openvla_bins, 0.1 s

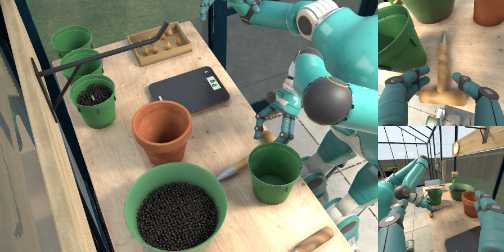R 110 -312 1215, 8 81 -58, -100 9 -1, 126, tips 0 -75 146, 12 74 147, -12 74 147. L 208 38 1205, -42 87 25, -53 -47 71, 44, tips 0 31 145, 12 -29 146, -12 -29 146. Camera 1004, -5 -65 -76

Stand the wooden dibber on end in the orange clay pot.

128 128 128 128 128 128 255 128 128 128 128 128 128 128 128 128 129 134 132 128 127 127 89 128 128 128 128 128 128 128 128 128
